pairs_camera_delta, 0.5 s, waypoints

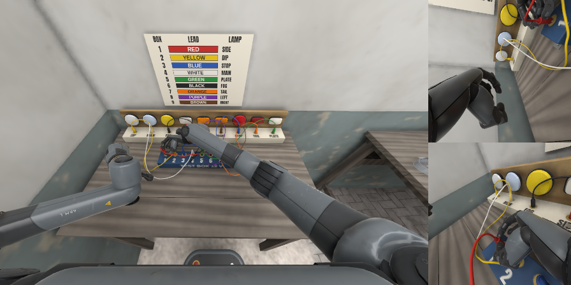R -245 51 710, -59 80 10, -55 -50 67, 0, tips 17 35 108, 25 58 109, 6 45 63, -14 43 56. L -393 76 563, -74 42 52, 15 86 -49, 10, tips 18 -27 108, 26 -65 109, 6 -44 75, -13 -40 67. Base. Head 0 49. Camera 632, 0 -66 -75

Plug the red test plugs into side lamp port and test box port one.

R: position x=+0 y=+2 z=+2 rotation rx=+0.2 ry=+0.1 rz=+0.1 grip=-1 thumb thumb_x=+4 thumb_y=+22 thumb_z=-13 index index_x=-2 index_y=-21 index_z=-15 middle middle_x=+0 middle_y=+1 middle_z=-1 ring ring_x=+0 ring_y=+1 ring_z=+0 | L: position x=+0 y=+0 z=+1 grip=+1 thumb thumb_x=+0 thumb_y=+0 thumb_z=+0 index index_x=+0 index_y=+1 index_z=+0 middle middle_x=+0 middle_y=+0 middle_z=+0 ring ring_x=+0 ring_y=+0 ring_z=+0 | base forward=+0 left=+0 turn_left=-0.1 | head pan=+0.1 tilt=+0.0
